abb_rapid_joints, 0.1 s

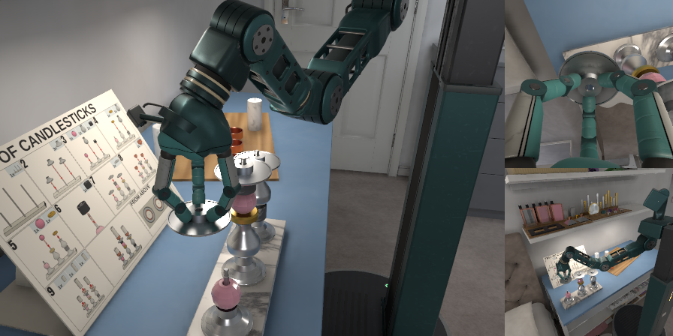R joints -71 62 67 -13 -90 -164, 304 571 972, 1 1 -100, -64 -77 -2, 25, tips 0 -20 152, 19 11 152, -18 10 152. Torso joints 557. Base. Camera 112 1040 1285, 21 -87 -45, -97 -24 1
MoveAbsJ [-71.1,62.0,67.4,-13.5,-90.3,-164.1], vmax, fine, tool0;
g_MoveTo 25.4;
Set_thumb [0.0,-20.3,152.4];
Set_index [19.1,11.1,151.7];
Set_middle [-17.7,10.2,152.0];
Set_torso [557.3];
Set_base [0.0,0.0,0.0];

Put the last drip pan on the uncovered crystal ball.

MoveAbsJ [-74.6,60.2,65.0,-13.0,-86.7,-163.6], vmax, fine, tool0;
g_MoveTo 10.7;
Set_thumb [0.0,-8.1,147.2];
Set_index [1.4,1.2,142.0];
Set_middle [-2.0,1.4,143.3];
Set_base [-0.1,0.0,0.0];
